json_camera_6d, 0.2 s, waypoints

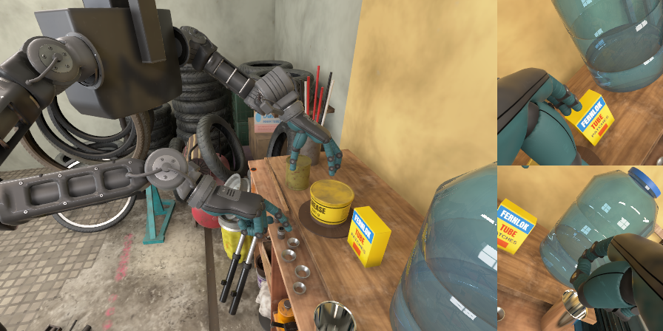R 19 146 511, 33 87 37, 93 -25 -26, 0, tips 33 78 95, 29 110 121, 6 40 64, -10 37 59. L 161 5 644, 2 92 38, -95 -11 31, 84, tips 15 0 126, 21 -97 126, 4 -100 125, -12 -98 122. Base. Camera 622, -4 -87 -50
{"right": {"position": [0.019, 0.146, 0.511], "rotation": [0.135, -0.428, 0.893, 0.933, -0.247, -0.260], "gripper": 0.000, "thumb": [0.033, 0.078, 0.095], "index": [0.029, 0.110, 0.121], "middle": [0.006, 0.040, 0.064], "ring": [-0.010, 0.037, 0.059]}, "left": {"position": [0.161, 0.005, 0.644], "rotation": [-0.325, 0.368, -0.871, -0.945, -0.105, 0.309], "gripper": 0.084, "thumb": [0.015, 0.000, 0.126], "index": [0.021, -0.097, 0.126], "middle": [0.004, -0.100, 0.125], "ring": [-0.012, -0.098, 0.122]}, "base": [0.000, 0.000, 0.000]}

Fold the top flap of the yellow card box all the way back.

{"right": {"position": [0.059, 0.147, 0.540], "rotation": [0.087, -0.406, 0.910, 0.926, -0.304, -0.225], "gripper": 0.000, "thumb": [0.033, 0.078, 0.095], "index": [0.029, 0.110, 0.121], "middle": [0.006, 0.039, 0.065], "ring": [-0.010, 0.037, 0.059]}, "left": {"position": [0.200, 0.019, 0.668], "rotation": [-0.212, 0.266, -0.941, -0.977, -0.026, 0.213], "gripper": 0.073, "thumb": [0.015, -0.004, 0.125], "index": [0.021, -0.094, 0.126], "middle": [0.004, -0.095, 0.125], "ring": [-0.012, -0.096, 0.122]}, "base": [0.000, 0.000, -0.001]}
